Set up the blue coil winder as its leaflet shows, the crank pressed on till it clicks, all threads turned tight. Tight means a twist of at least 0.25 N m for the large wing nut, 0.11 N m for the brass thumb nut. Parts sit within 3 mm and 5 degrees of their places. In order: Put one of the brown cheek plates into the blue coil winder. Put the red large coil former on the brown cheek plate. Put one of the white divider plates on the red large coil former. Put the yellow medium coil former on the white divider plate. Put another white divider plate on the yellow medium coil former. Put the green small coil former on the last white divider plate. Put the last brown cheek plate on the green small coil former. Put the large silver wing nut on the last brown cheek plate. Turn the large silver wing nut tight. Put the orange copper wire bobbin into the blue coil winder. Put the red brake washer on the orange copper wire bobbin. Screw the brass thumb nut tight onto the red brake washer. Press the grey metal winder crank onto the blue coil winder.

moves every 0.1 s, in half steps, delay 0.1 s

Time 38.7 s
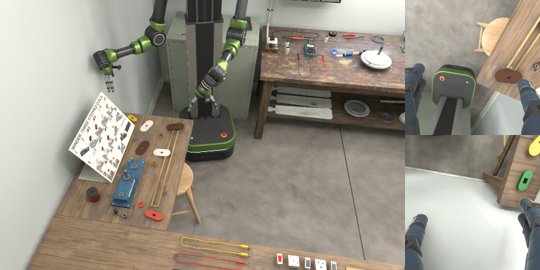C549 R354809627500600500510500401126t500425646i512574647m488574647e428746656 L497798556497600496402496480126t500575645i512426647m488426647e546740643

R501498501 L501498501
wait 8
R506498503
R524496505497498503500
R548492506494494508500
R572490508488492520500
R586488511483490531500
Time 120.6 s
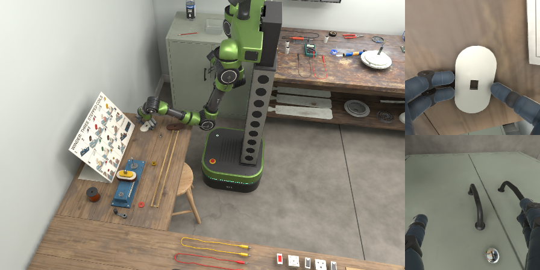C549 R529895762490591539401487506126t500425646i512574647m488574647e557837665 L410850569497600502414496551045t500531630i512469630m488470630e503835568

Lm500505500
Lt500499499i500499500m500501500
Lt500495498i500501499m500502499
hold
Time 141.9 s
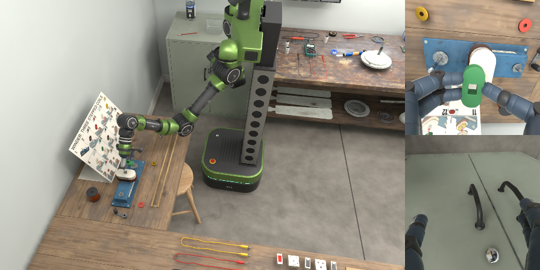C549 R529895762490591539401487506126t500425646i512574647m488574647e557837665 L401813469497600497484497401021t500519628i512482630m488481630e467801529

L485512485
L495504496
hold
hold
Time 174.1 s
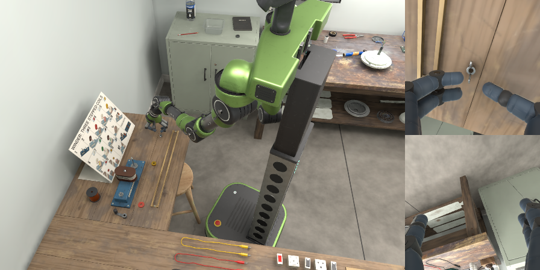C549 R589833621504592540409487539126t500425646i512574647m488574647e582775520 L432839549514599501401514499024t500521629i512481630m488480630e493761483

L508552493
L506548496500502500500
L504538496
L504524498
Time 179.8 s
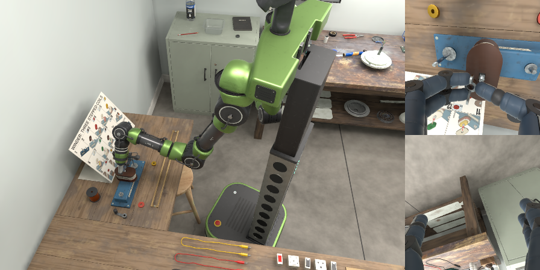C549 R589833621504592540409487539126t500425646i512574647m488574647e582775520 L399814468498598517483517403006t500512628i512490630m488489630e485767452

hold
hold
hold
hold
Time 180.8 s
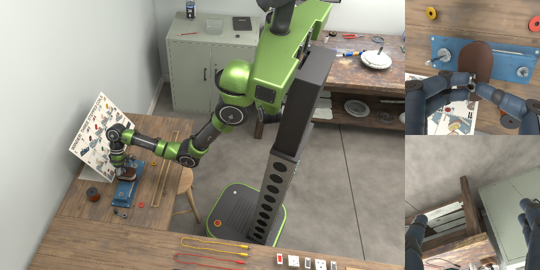C549 R589833621504591540409487539126t500425646i512574647m488574647e582775520 L399814466502599517486517402006t500512628i512490630m488489630e483766452

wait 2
L500502500
L498508502502498502500
L498512502
L498514502504498502500
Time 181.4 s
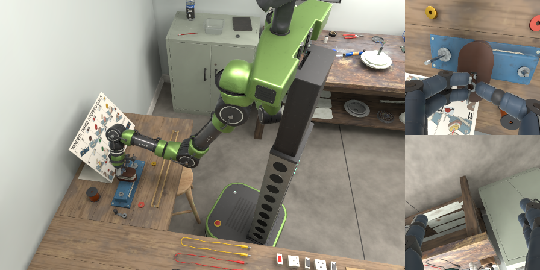C549 R589833621504591540409487539126t500425646i512574647m488574647e582775520 L398815466501598517486517403006t500512628i512490630m488489630e483766452

L498514502504498502500
L498512502
L500512500
L500510500
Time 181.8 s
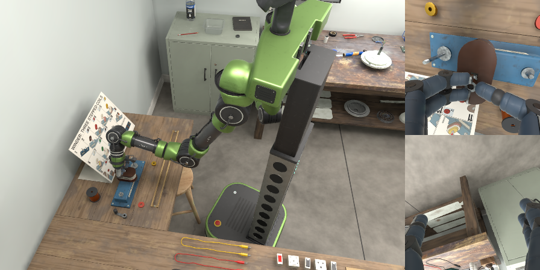C549 R589833621504591540409487539126t500425646i512574647m488574647e582775520 L398817467501598519487519403006t500512628i512490630m488489630e483766452

L502512500
L502512500
L502512500
hold
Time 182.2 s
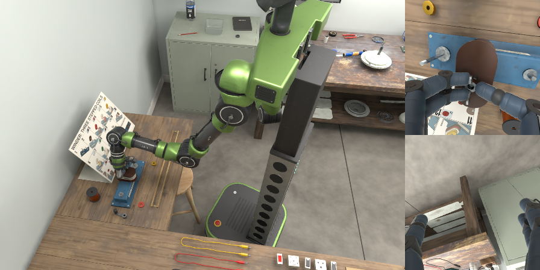C549 R589833621504591540409487539126t500425646i512574647m488574647e582775520 L398820467501598519487519403006t500512628i512490630m488489630e484766452

hold
hold
L500500500500520500500
L500500500500542500500
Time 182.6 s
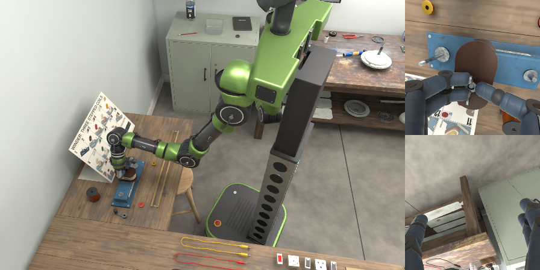C549 R589833621504591540409487539126t500425646i512574647m488574647e582775520 L398820467501598519485519403006t500512628i512490630m488489630e484766452

L500500500500558500500
L500500500500566502500
L500500500500568502500
L500500500500566502500
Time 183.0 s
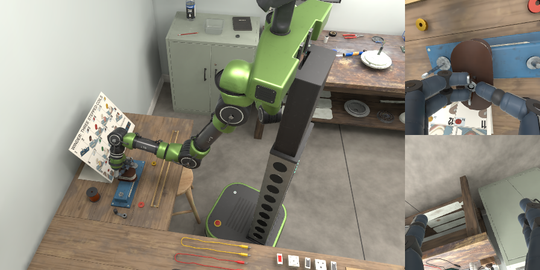C549 R589833621504591540409487539126t500425646i512574647m488574647e582775520 L398820467507598518454519413005t500512628i512489631m488491630e486767451

L500500500500548500500
Lt500497498m500502498
Lt500496498
L502500498500504502500t500497499
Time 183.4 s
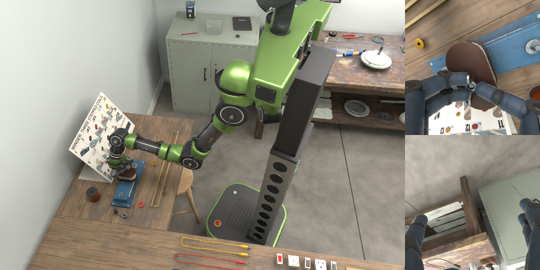C549 R589833621504591540409487539126t500425646i512574647m488574647e582775520 L398820467511598516438519424006t500512628i512489631m488491629e487768451

Lt500496499m500502499
Li500505498
Lt500496498
L502500500t500497498i500504498m500502499
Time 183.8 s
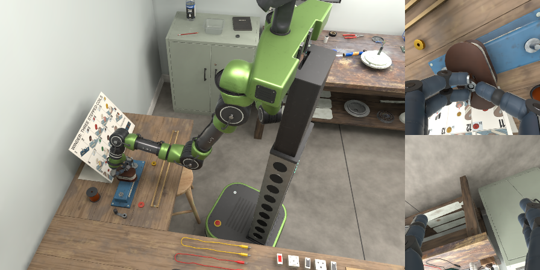C549 R589833621504591540409487539126t500425646i512574647m488574647e582775520 L398820467510598516437519425007t500513629i512488631m488490630e487768451

Lt500499499i500501499m500501499
Lt500501500i500499500m500499500
Lt500502500i500498500m500498500
Lt500504500i500497500m500496500
Lt500505500i500496500m500495500
Lt500513501i500488500m500486501
Lt500519504i500481502m500480503
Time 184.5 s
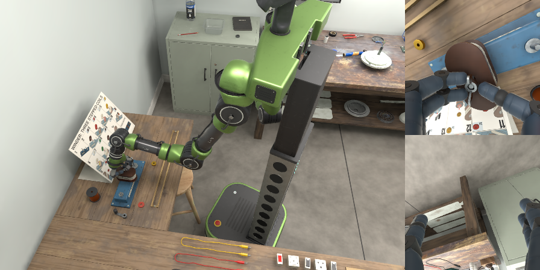C549 R589833621504591540409487539126t500425646i512574647m488574647e582775520 L398820467510598516437519425024t500522629i512481631m488481630e487768451

Lt500520510i500477510m500476511
Lt500515509
Lt500512508i500490507m500489508
L502508500500500498500t500513507i500494504
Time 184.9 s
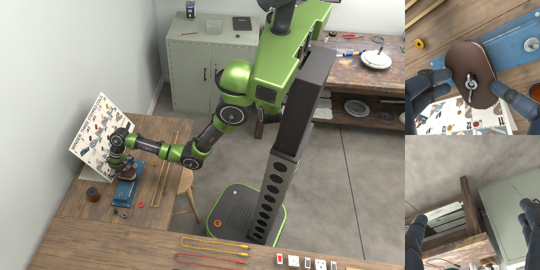C549 R589833621504592540409487539126t500425646i512574647m488574647e582775520 L398818467509598516437518425056t500535637i512463639m488461640e487768451

L502506504t500513506i500495503m500499501
L504490528494500500500t500510504
L504460556490500503500t500501500i500499500
L517458573490500505500t500496498i500502499
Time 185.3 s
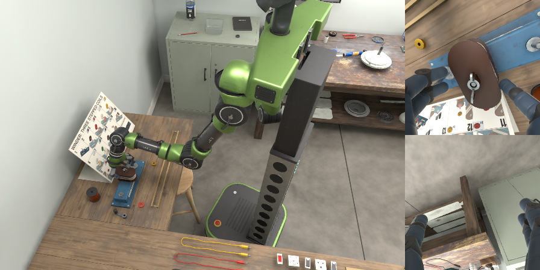C549 R589833621504591540409487539126t500425646i512574647m488574647e582775520 L398818470510599513437516424075t500551643i512458642m488459641e487768452

L531470580t500490497
L554488561t500488498
L568496528t500496499
L567498488t500495500
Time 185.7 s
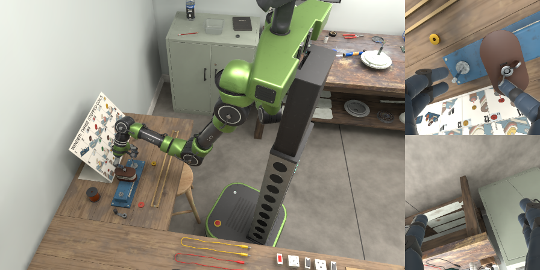C549 R589833621504592540409487539126t500425646i512574647m488574647e582775520 L404814480508599511437513424067t500544640i512460641m488459641e490769455

L553500452500500498500
L520500435t500496500
L483500431
L449500455
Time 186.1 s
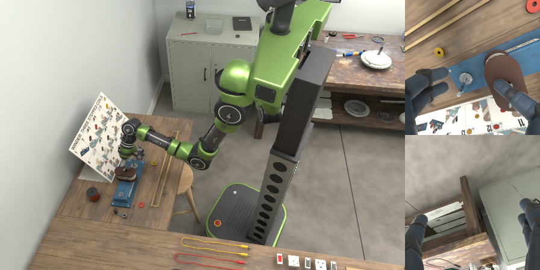C549 R589833621504592540409487539126t500425646i512574647m488574647e582775520 L409814473508599511436513424060t500537640i512460641m488459641e496771452

L431502486t500503500
L440502528t500504500
L463500554t500505500
L504498566t500504500
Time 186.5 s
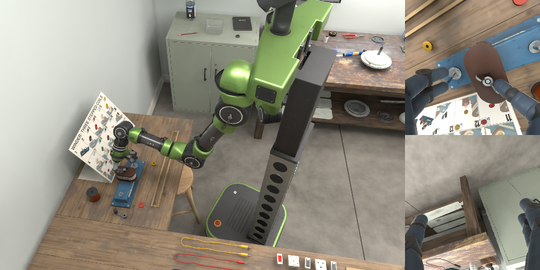C549 R589833621504591540409487539126t500425646i512574647m488574647e582775520 L400815473509599511437514423064t500541640i512460641m488459641e487768454

L540498558t500502500
L564498526
L571498489t500498500
L553500454t500496500
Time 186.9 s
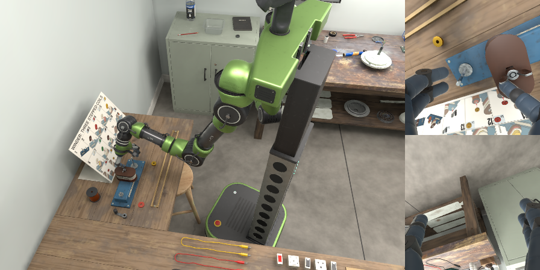C549 R589833621504592540409487539126t500425646i512574647m488574647e582775520 L406815479508599510437513424069t500545640i512460641m488459641e492770454

L524500432t500495500
L484502435t500497500
L451502451
L435502488t500502501
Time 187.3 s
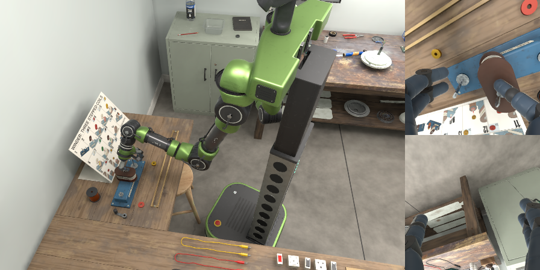C549 R589833621504592540409487539126t500425646i512574647m488574647e582775520 L407815471508599511437514424061t500537640i512460641m488459641e494771451

L437502524
L465500552t500504501
L500498566t500503500
L540498556
